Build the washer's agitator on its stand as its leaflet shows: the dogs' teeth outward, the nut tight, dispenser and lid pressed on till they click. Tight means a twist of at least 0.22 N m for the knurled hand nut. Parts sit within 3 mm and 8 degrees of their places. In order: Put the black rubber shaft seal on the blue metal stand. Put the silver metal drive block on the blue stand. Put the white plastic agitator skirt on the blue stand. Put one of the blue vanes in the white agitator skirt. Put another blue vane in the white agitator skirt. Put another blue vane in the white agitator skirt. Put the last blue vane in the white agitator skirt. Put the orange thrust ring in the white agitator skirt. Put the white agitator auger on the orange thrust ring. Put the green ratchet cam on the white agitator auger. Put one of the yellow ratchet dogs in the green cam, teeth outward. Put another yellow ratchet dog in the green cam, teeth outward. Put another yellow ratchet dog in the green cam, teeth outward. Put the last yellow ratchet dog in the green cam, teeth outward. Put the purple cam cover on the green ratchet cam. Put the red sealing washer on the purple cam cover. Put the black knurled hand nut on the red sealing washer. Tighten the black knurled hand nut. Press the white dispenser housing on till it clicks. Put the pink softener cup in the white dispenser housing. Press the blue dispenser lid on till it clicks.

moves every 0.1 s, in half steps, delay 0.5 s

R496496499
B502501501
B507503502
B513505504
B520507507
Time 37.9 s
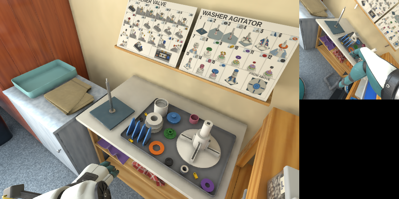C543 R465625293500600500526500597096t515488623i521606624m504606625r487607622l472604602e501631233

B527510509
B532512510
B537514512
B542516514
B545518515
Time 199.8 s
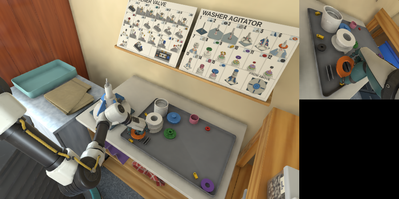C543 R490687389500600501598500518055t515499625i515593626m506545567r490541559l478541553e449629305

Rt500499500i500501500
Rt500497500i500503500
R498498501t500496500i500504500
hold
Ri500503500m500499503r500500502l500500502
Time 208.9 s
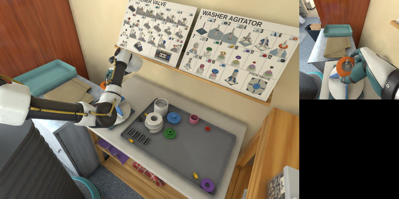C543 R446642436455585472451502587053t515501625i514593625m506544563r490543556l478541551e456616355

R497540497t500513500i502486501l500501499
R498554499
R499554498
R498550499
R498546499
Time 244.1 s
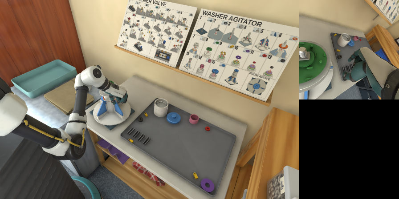C543 R465655411500600501598500518025t515519624i515574625m506543574r490540566l479539559e427640335

R522552450500536500500t500496501
R520550451500536500500
R520548451500534500500
R517546456498532501500
R513540463498528501500
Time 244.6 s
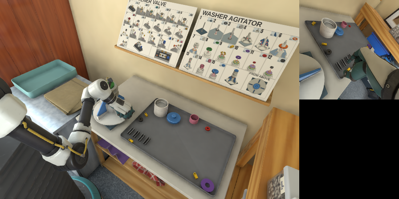C543 R473669398500600501599500485016t515525624i516568625m507543572r490541565l479540558e432639325

R508530471499522498500
R505518480499514498500
R500506492500506500500
R498500501
hold
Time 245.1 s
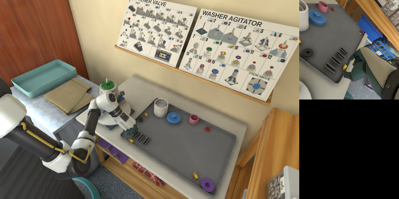C543 R479683385500600500589500454023t515521625i515573625m506543575r490541566l479539560e436638319

hold
hold
hold
R499498502
hold
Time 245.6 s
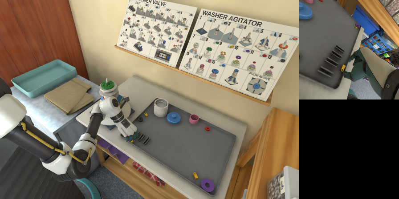C543 R480688381500600500583500444023t515521625i515573625m506543575r490541566l479539560e436638317

R499496502
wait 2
R498518501500498500500
R496536501498496501500
R496534501
R498520501500500500500
R498512501
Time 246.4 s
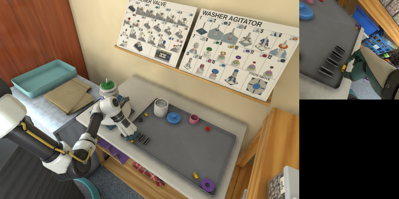C543 R480688381500600500583500444023t515521625i515573625m506543575r490541566l479539560e436638318

R498508501
hold
hold
Rt500507500i500496500
hold
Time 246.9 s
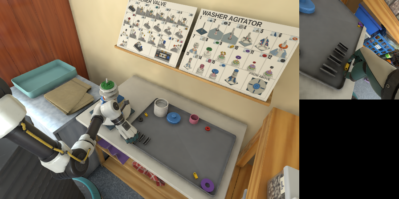C543 R480695382500600499584500446023t515521625i515573625m506543575r490541566l479539560e434639319

Ri500496500
Rt500505500i500496500
Rt500505500i500496500
Rt500500499i499500500
Rt500504499i500496499m500500499r500500499l500500499
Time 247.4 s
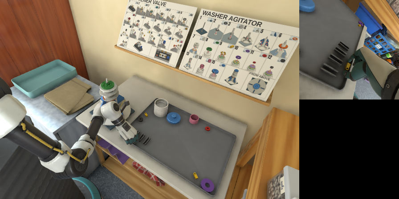C543 R480696382500600500584500445019t515524625i515571625m506543575r490541566l479539560e433639319

Rt500508498i501491498m500500497r500500497l500500497
Rt501510498i502490498l501500497
R498490501t501510498i502490498m500500497r500500497
R498482501m500500497r500500497l501501498
R498474501m500500497l501501498
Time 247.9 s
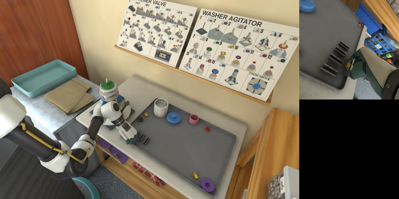C543 R480696382500600500584500445013t515528625i515569626m506543575r490541566l479539560e433639319

R498466501t501510497m500500497r500500497l500500498
R500460500m500500497r500500497l500500498
R500460500
R498474501m500500497r500501497l500501498
R498488501
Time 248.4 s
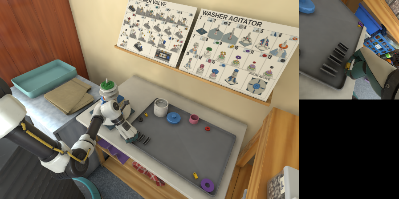C543 R480694382500600500584500445011t515529624i516567625m507544570r490541562l479540556e434639319

Rm500500497l500501498
Rm500501498r499501498
R497494503500498500500
R496482514500492500500
R492468525500482500500
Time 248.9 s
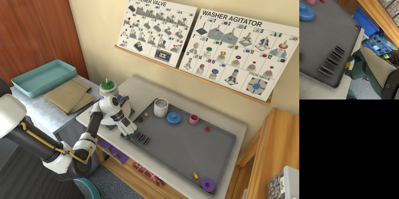C543 R480686382500600500584500445011t515530624i516567625m507544566r490541558l479540553e437638318

R490454540500474500500
R487442549500468500500
R486438554500464500500
R484436554502462499500t502509498i500490497m500501499r500501499l500501500
R480438553502462499500
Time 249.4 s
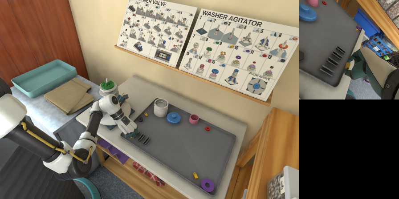C543 R480684383500600500586500449011t515530624i516567625m507545563r490542556l478541551e437638318

R480438553500464500500
R478440554500464500500
R476438554500464500500
R473440551500464500500
R471440552502464499500
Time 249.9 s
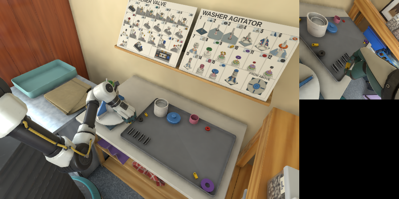C543 R477669397500600500598500478012t515530624i515567625m507545563r490542556l478542551e436638324

R468442550502464499500
R464442551500462500500
R462444550500462500500
R458444549502464499500
R452446544502464499500
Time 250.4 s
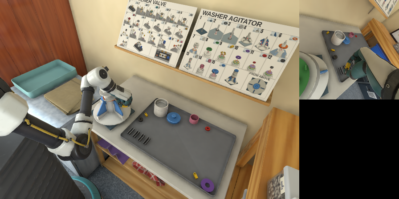C543 R471653411500600499599500512012t516529624i515566625m507546562r490543556l478542551e433638335

R447450542500464500500
R446456536500466500500
R448464531501470502500
R464490518501480502500
R481514507502490499500t500510497
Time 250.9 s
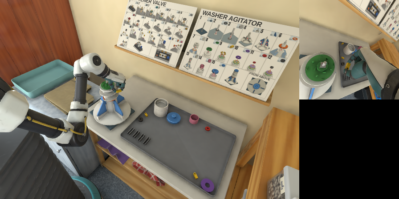C543 R461639425500600500589500545012t516529624i515566625m507546562r490543556l478542551e427637348

R494516500502496499500
hold
hold
hold
hold
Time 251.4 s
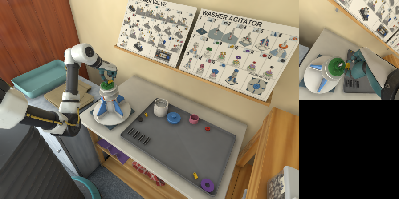C543 R449632433500600500575500566012t516529624i515566625m507546562r490543556l478542551e417635358

hold
R497496497
hold
R497496497
hold
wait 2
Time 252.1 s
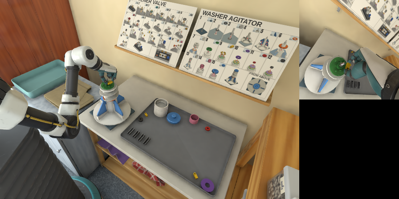C543 R449634433500600500574500567012t515529624i515566625m507546562r490543556l478542551e416636356

R496502499500494500500
R496506499500490500500
R498506499
R499506498500498500500
R498504499
R498502499
R498502499
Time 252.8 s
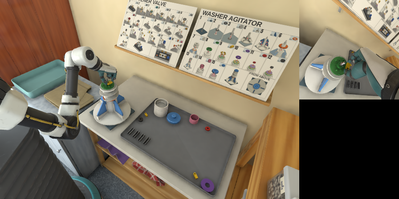C543 R449634432500600500573500569012t515529624i515566625m507546562r490543556l478542551e416636356

R498504499
R498504499
R498502499
hold
hold
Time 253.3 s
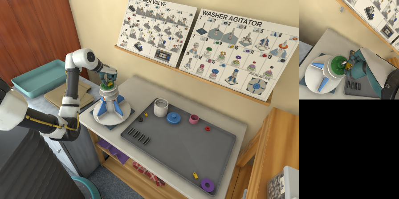C543 R449636432500600500571500570012t515529624i515567625m507546562r490543556l478542551e417637354

hold
R498498499
R498500499
R498502499
R498502499
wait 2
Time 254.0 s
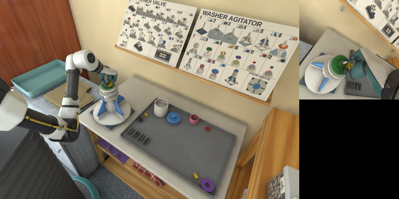C543 R449638432500600500571500570012t515529624i515567625m507546562r490543556l478542551e417637353

hold
Rt500505499i501495499
Rt501500500i500499500
Rt500498500i500502500
Rt500496500i500504500
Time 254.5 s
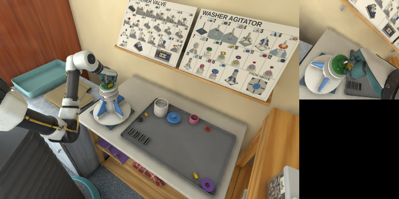C543 R449639432500600500571500570012t515529624i515567625m507546562r490543556l478542551e417637353

Ri500504500
Rt500496500m500500501r500500501
Rt500497500i500501500m500499505r500499502l500500503
Rt500497500m500498507r500498506l501498505
R498490499m500498507r500499504l501497506
R498480499m500499507r500499506l500498503
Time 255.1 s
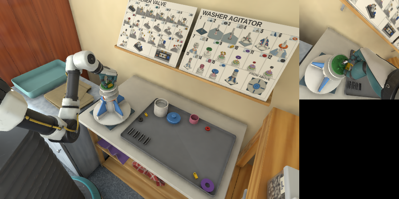C543 R449639432500600500571500570017t515526624i515570625m507546562r490543556l478542551e417637353

R498456501r500499505l500500502
R498428501m500500502l500500502
R498430499m500501501r500500502
R498462499r500500501
Rl501500501
